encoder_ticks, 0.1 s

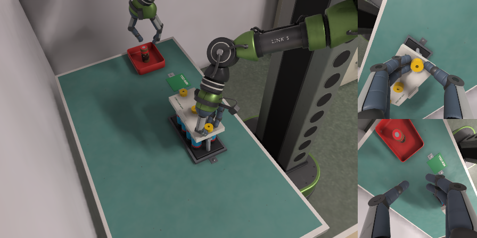R joints 7 -22 104 -22 -47 -145, 367 -287 901, 0 0 -100, -85 53 0, 34, tips 0 -26 145, 12 25 147, -12 25 147. L joints -33 -16 88 -41 -59 -99, 346 118 833, -1 -1 -100, 87 49 -2, 25, tips 0 21 145, 12 -21 146, -12 -21 147. Torso joints 829. Base. Camera 635 618 1557, -24 -60 -76, -90 43 -6
2127,1799,3230,1796,1513,401,34,0,-26,145,12,25,147,-12,25,147,1668,1868,3044,1581,1376,919,25,0,21,145,12,-21,146,-12,-21,147,829,0,0,2048

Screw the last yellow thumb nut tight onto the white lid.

2127,1799,3230,1796,1513,401,34,0,-26,146,12,25,147,-12,25,147,1650,1947,2975,1607,1070,1281,25,0,21,145,12,-21,146,-12,-21,146,829,0,0,2048
